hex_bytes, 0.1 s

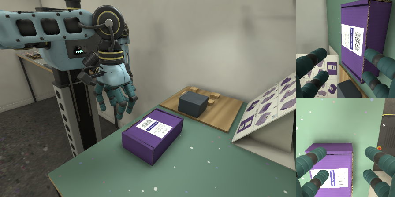R -87 224 371, 1 100 0, -80 1 60, 51, tips 19 -33 131, 19 34 131, -19 34 131, -19 -33 131. L -77 258 524, 71 47 -53, -38 88 28, 49, tips 18 33 131, 19 -33 131, -19 -33 131, -19 33 131. Base. Camera 416, 1 45 89, 100 -3 0

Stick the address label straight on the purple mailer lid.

8008008008008008008C58008008008008008008008008008008008008008008008008008008FE800800800800800800800800800800800800800800800
